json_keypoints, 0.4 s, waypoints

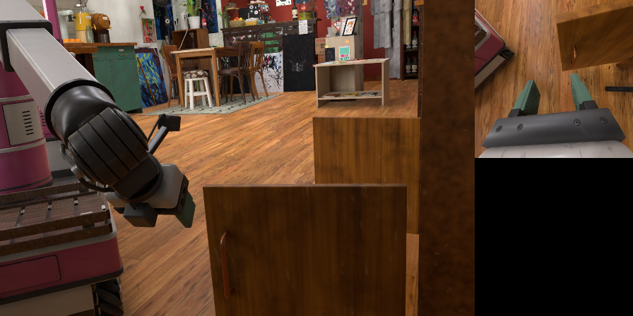R 837 324 421, -57 41 -71, 58 81 0, 55. Camera 1454 219 642, -92 33 -23, 36 93 -8
{"arm": {"points": [905.3, 274.5, 506.2, 814.8, 293.2, 421.1, 858.3, 354.1, 421.0]}}

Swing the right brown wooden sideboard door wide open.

{"arm": {"points": [898.5, 266.7, 525.6, 807.8, 285.2, 440.6, 851.3, 346.2, 440.4]}}
